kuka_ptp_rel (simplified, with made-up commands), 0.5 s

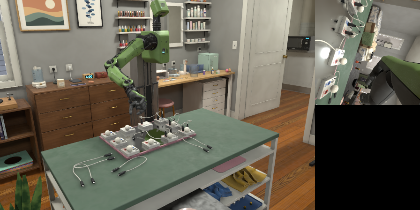R joints -7 66 75 -14 -4, 503 -693 1011, 36 -85 -39, 92 39 0, 12, tips 15 28 124, 15 66 125, 6 43 74, -10 40 66. Torso joints 776. Base. Camera 1384 -1509 1415, -64 71 -29, 75 66 -2

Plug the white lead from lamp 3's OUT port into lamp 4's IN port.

PTP_REL {A1 -1.77, A2 -6.45, A3 -1.69, A4 -1.95, A5 4.32}
GRIP(11.9)
